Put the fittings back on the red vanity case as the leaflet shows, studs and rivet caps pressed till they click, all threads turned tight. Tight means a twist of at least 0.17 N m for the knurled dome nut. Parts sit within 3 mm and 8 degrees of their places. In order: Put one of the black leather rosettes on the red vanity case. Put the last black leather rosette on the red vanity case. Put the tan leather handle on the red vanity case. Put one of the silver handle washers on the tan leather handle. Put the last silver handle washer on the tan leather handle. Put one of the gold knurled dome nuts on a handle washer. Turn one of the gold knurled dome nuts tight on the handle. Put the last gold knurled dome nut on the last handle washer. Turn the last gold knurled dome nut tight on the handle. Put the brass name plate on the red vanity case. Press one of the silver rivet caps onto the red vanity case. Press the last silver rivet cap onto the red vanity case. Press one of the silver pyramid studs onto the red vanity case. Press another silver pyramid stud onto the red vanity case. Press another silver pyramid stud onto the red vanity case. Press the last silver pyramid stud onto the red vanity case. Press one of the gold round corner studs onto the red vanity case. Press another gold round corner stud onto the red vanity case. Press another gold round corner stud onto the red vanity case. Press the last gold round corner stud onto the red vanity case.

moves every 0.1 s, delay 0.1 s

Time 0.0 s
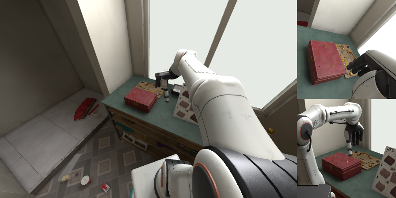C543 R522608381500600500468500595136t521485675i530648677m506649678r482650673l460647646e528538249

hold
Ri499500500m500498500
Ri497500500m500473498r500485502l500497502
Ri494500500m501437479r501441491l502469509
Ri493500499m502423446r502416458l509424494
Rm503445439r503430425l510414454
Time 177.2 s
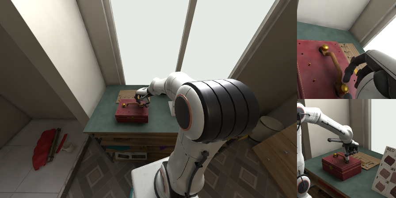C543 R486649391497600502437496577007t511546655i538585657m509563599r486559588l469558580e529536279

Rt502507499i499493498
Rt506508499i496493498
Rt507505499i496494498
Ri496495498
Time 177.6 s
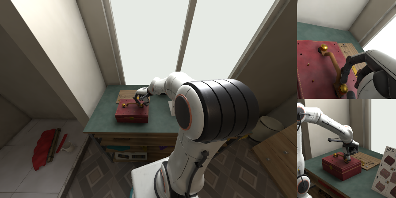C543 R486649392496600502437496578000t510554654i539580657m509563599r486559588l469558580e529536279

Rt506501499i495495498
Rt507501499i494496498
Rt509501498i494496497
Rt510502498i494496497
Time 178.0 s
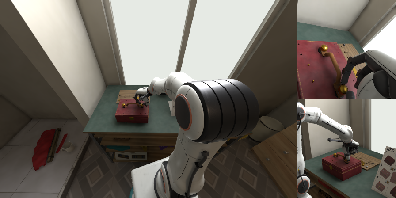C543 R486649392497600502437496578001t512551655i535582658m509563599r486559588l469558580e529536279

Rt510503498i494496497
Rt509504498i494495497
Rt508505498i496495497
Rt504499499i497500499
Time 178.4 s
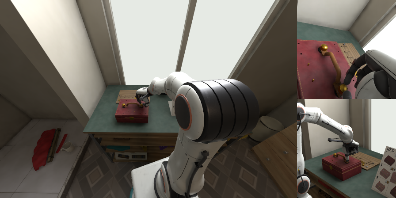C543 R486649392497600502437496577004t520548655i527584658m509563599r486559588l469558580e529536279

Rt503496499i500503499
Rt501495499i500505499
R500500499t498496500i503504500
Rt492500500i508501500
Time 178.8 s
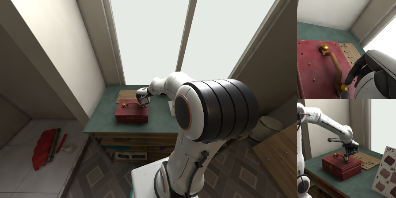C543 R486649391497600502437496577011t524543654i526588657m509563599r486559588l469558580e529536279

Rt487504500i513496500
Rt486507500i512493500
Rt492507500i506493500
Rt499507500i500493499
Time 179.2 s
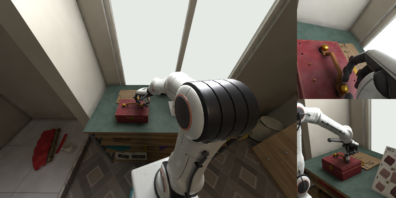C543 R486649392497600502437496577004t509548654i539583657m509563599r486559588l469558580e529536279

Rt505507499i497493498
Rt506507499i496493498
Rt505503499i496495498
Rt505502499i495496498
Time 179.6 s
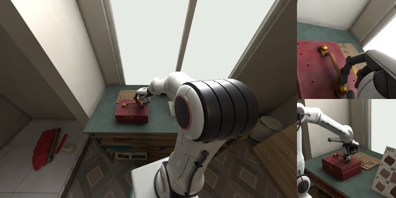C543 R486649392496600502437496578000t510554654i539579657m509563599r486559588l469558580e529536279

Rt507501499i495497498
Rt508501498i494497497
Rt510501498i494497497
Rt510502498i494496497
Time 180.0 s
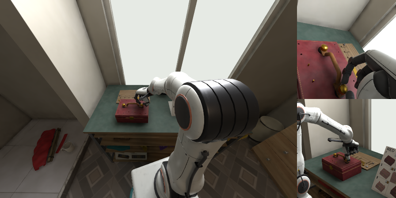C543 R486649392497600502437496578001t513550655i534582658m509563599r486559588l469558580e529536279

Rt510503498i494495497
Rt509505498
Ri498495498
Rt503503498i499497498
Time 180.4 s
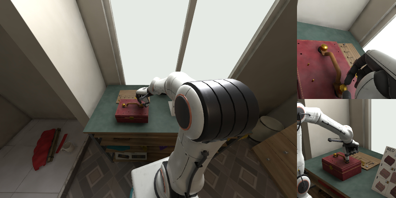C543 R486649392497600502437496577005t522547655i526584657m509563599r486559588l469558580e529536279

Rt502498499i500502499
Rt501495500i500505500
hold
Rt500496500
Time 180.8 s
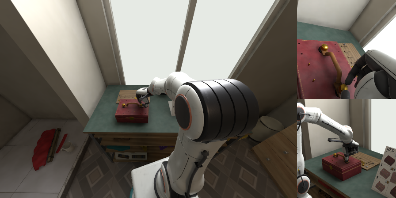C543 R486649391497600502437496577009t524545655i526587657m509563599r486559588l469558580e529536279

hold
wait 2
Rt500501500i499501499m500499503r500499502l500499501
Ri499502499m499499507r500500503l500500502
Rr500500503l500500502
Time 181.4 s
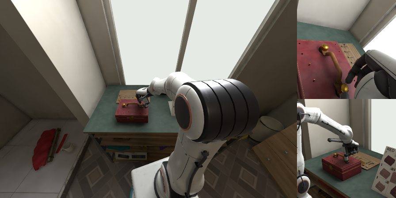C543 R486649391497600502437496577012t524542654i525589657m509563600r486558589l469557580e529536279

Rt500506500i500495500r500499504l501498504
Ri500495500m500500501
hold
Rt501498500i501495500
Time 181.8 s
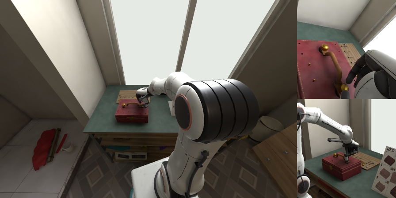C543 R486649391497600502437496577006t524547654i525587657m509562605r486557594l469555584e529536279

Rt501497500i501495500
Ri501495500
Rt500501500i500499499
Rt500504499i500497498m500500497r500500497l501501498
Rt500505498i500496497m500500495r500500496l501501496
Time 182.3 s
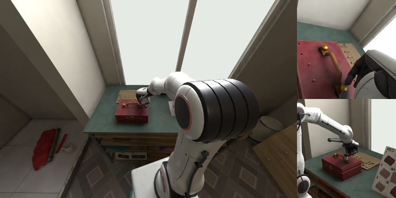C543 R486649392497600502437496578006t525546654i526584657m509562605r486557594l469555584e529536279

Rt500505499i501495498r500500496
Rm500500495r500500496l501501496
Rm500500496r500500496l501501497
Rm500500496r500501496l501501497
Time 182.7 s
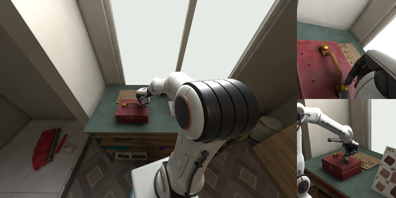C543 R486649391497600502437496578005t525547655i526585657m509562599r486557588l470557579e529536279

Rm500500496r500501496l500501497
Rm500500496r500501496l500501497
Rm500500496r500501496l500501497
Rm500501496r499501496l500501497
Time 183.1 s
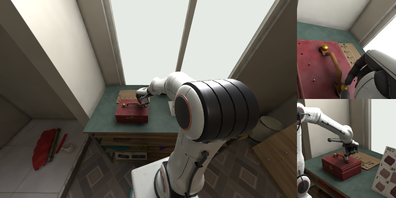C543 R486649391497600502437496578005t525547655i526585657m509562593r486558583l470558575e529536279

hold
Rm500502498r499502498l500501498
hold
hold
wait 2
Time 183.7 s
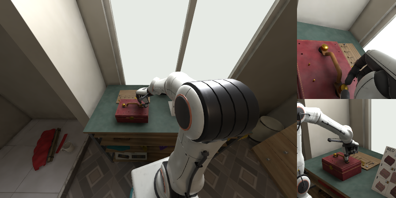C543 R486649391497600502437496578006t525547655i526585657m509564589r485560580l469560572e529536279

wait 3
Rt500502499i500498499m500500502r500500501l500500501
Rt500496500i500504500m500500503r500499503l500499502
Rt499495500i502505500m500499504r500499504l501499503
Rt494496500i506503500m500499503l501499503
Rt488501500i511498500m500500503r500500503
Rt486506500i513494500m500500503l501500502
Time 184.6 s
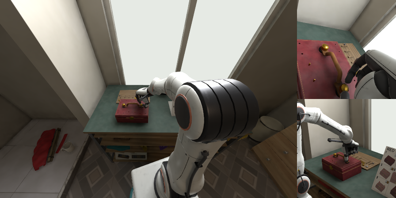C543 R486649391497600502437496577011t521543654i530589657m509563594r486559584l469559576e529536279

Rt490507500i509494500r500499502
Rt497507500i503494500m500500502
Rt503507499i498494499r500500502l500500501
Rt505508499i495493498m500500501
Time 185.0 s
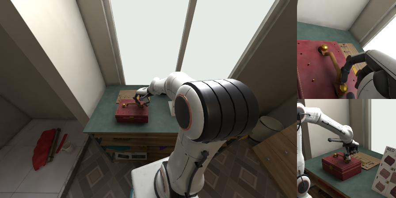C543 R486649392496600502437496578000t509551655i540581657m509564597r486558586l469559577e529536279

Rt505505499m500500501r500500501
Rt505503499i496495498l501499501
Rt507502499i496496498m500500501r500500501
Rt508501498i494496497
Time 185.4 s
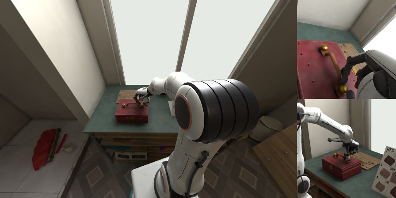C543 R486649392497600502437496578000t511553655i538581658m509564598r486559587l469558579e529536279

Rt510501498i493497497
Rt511502498i493496497
Rt511504498i494496497
Rt509505498i495495497m500500501
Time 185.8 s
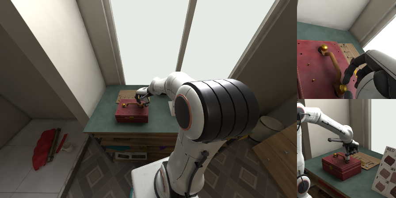C543 R486649392497600502437496577004t519548655i530584658m509564598r486559588l469557579e529536279

R499501498t508505498
Rt505499500i498501500
Rt503497500i499504500
Rt501496500i499505500
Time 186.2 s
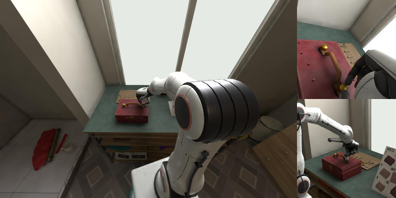C543 R486649392497600502437496577006t525547655i525585658m509563599r486559588l469557579e529536279

Rt496496500i503504500
Rt490500500i509500500
Rt485504500i514496500
Rt486507500i513494500
